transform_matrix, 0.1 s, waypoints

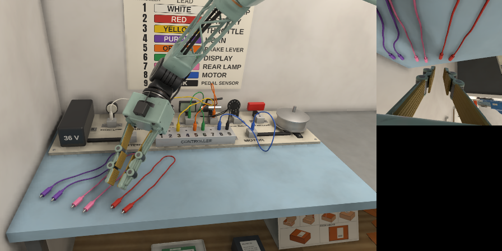R 459 836 930, -67 43 -61, -54 -84 0, 26. Base. Camera -120 771 1414, 86 -17 -49, -16 -99 6
matrix: 0.514 -0.538 -0.668 0.459 -0.329 -0.843 0.427 0.836 -0.792 0.000 -0.610 0.930; gripper: 0.026
base: 0.000 0.000 0.000

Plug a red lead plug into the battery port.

matrix: 0.482 -0.553 -0.680 0.459 -0.317 -0.834 0.453 0.835 -0.817 -0.002 -0.577 0.921
